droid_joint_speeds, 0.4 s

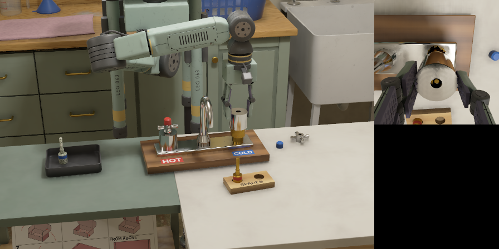R joints 33 109 -69 116 -64 99 84, 567 194 128, 0 0 -100, -7 100 0, 49. Torso joints 594. Camera 2087 -123 838, -89 10 -44, 12 99 -2

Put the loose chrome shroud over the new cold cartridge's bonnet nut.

[0.01, -0.07, -0.13, 0.10, -0.11, -0.11, 0.03, 0.66, 0.000]
